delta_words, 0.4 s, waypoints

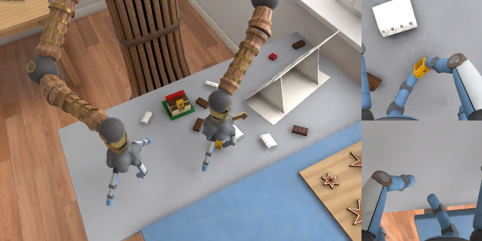R -292 1074 553, 0 100 0, 89 0 -46, 41, tips 0 -31 179, 144 0 159, 0 30 178, -146 0 158. L 55 1159 715, 0 100 0, 88 0 -47, 27, tips 0 23 179, 141 0 162, 0 -24 178, -144 0 159. Base. Camera 1197, -8 81 59, 100 9 0

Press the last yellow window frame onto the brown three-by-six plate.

R right 0i502500498m500500500r500500500 L left 10 up 23 away 14 ccw 3 close 16t500490495i489500508m500514493r514500509 B500500500
